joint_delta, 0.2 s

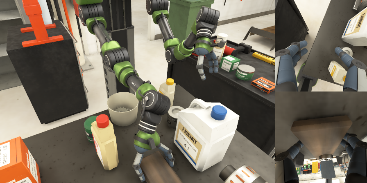R joints 1 65 31 -40 -71 -75, 892 -296 998, 49 4 -87, -1 100 4, 95, tips 0 -53 145, 12 59 146, -12 59 146. L joints -10 49 99 28 -104 126, 713 81 1181, 42 7 -90, 29 -95 6, 74, tips 0 46 145, 12 -44 147, -12 -45 146. Torso joints 582. Camera 1166 -509 1601, -70 37 -61, 48 88 -1

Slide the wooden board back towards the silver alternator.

R496507475483511519504t500498500i500503500m500503500 L500501498500501500501t500500500i500500500m500500500
